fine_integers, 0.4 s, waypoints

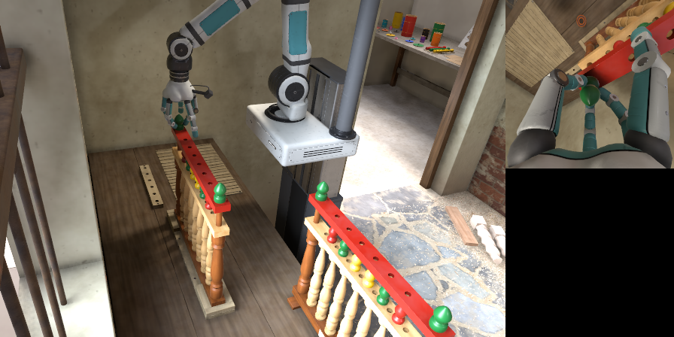R 429 -44 410, 2 -2 -100, 100 1 2, 24, tips 0 -20 146, 90 -29 145, 12 17 146, -11 16 146, -89 -29 145. Base. Camera 713 1169 1004, -36 -77 -52, -92 38 7
42897,-4381,40975,21933,22097,22,2437,0,-2004,14552,8975,-2922,14511,1196,1677,14574,-1120,1646,14644,-8950,-2907,14491,0,0,0

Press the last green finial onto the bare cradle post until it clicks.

42924,-4394,40991,21870,22031,110,4476,0,-3012,14611,10734,-3466,13344,1805,2415,14633,-1847,2489,14602,-10414,-3364,13624,0,97,2
